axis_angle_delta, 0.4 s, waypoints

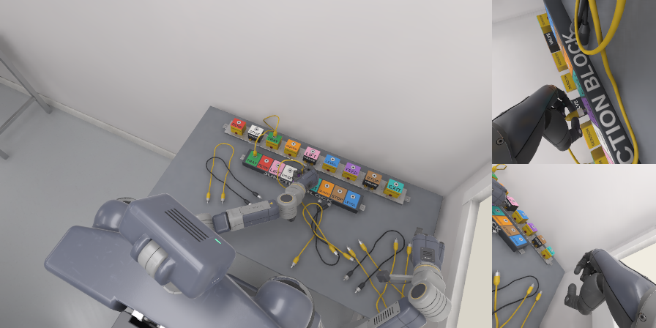R 433 -499 242, 38 -17 -91, 91 24 34, 11, tips 17 29 106, 17 65 108, 6 43 74, -10 40 66, -22 39 60. L 630 -85 62, 74 54 -41, -57 82 5, 3, tips 18 -34 106, 18 -57 108, 7 -45 63, -11 -44 55, -23 -42 50. Base. Camera -16 -199 1236, 42 24 -87, 45 -89 -3

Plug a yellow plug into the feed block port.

right position: 0.0 0.0 0.0; gripper: 1.1; thumb: 0.0 -0.1 0.0; index: 0.0 0.0 0.0; middle: 0.0 0.0 0.0; ring: 0.0 0.0 0.0; little: 0.0 0.0 0.0
left position: -0.1 0.1 -0.6; rotation: -0.01 1.00 0.10 0.3; gripper: 0.0; thumb: 0.1 -1.6 -0.9; index: 0.3 1.6 -1.0; middle: 0.0 0.0 0.0; ring: 0.0 0.1 0.1; little: 0.1 -0.1 0.0
base: 0.0 0.0 0.0
